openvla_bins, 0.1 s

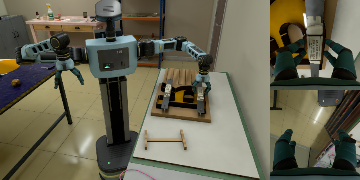R -342 -38 1040, 3 86 50, 97 -15 19, 112, tips 19 -66 131, 19 66 131, -19 66 131, -19 -66 131. L 433 9 1323, 3 86 50, 97 10 -23, 50, tips 19 33 131, 19 -33 131, -19 -33 131, -19 33 131. Base. Camera 794, -3 -86 -50

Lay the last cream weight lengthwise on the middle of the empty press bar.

128 128 128 128 128 128 255 128 128 128 128 128 128 128 128 128 128 128 128 128 122 124 128 128 128 119 128 128 128 128 128 128 128 128 128 128 128 128 128 128 128
